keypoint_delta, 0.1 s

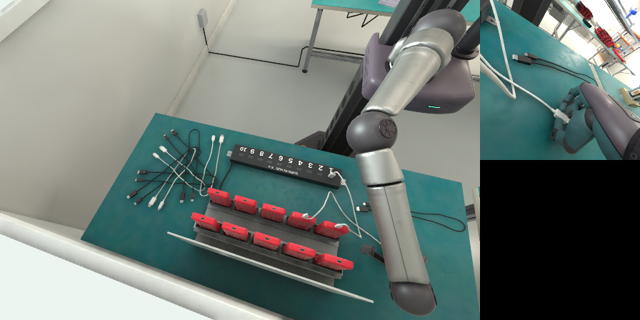R 417 758 56, 9 100 3, 69 -8 72, 4, tips 18 32 106, 18 60 108, 7 44 68, -9 40 61, -21 40 55. Base. Camera 754, -5 89 45, 100 6 0

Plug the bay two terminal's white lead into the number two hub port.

R501501501503499503497500497t501502499i501496499m500501497r499501497l500501497 B500500500
